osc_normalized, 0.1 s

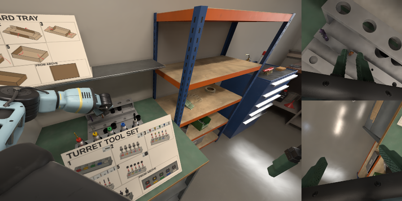R 319 -280 303, 0 1 -100, 17 99 1, 110. L 527 547 84, 22 54 -81, 93 -36 1, 20. Base. Camera 116 30 603, 76 28 -58, 34 -94 0

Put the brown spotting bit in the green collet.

[0.000, 0.000, 0.000, 0.000, 0.000, 0.000, -1.00, 0.008, 0.027, -0.039, 0.000, 0.000, 0.000, 0.63, 0.000, 0.000, 0.000]
